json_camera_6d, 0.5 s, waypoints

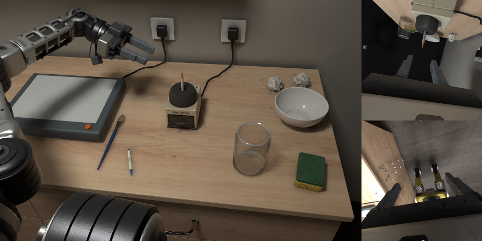R -36 230 345, 5 73 68, -16 68 -72, 110. L -94 -181 923, 90 43 -1, 32 -65 69, 45. Camera 705, -4 -73 -68
{"right": {"position": [-0.036, 0.230, 0.345], "rotation": [0.987, 0.075, -0.145, -0.157, 0.680, -0.717], "gripper": 0.110}, "left": {"position": [-0.094, -0.181, 0.923], "rotation": [-0.283, 0.625, 0.727, 0.319, -0.654, 0.686], "gripper": 0.045}}

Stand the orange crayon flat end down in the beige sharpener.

{"right": {"position": [-0.036, 0.230, 0.346], "rotation": [0.987, 0.074, -0.145, -0.157, 0.680, -0.716], "gripper": 0.110}, "left": {"position": [-0.099, -0.187, 0.919], "rotation": [-0.281, 0.627, 0.727, 0.322, -0.652, 0.687], "gripper": 0.045}}
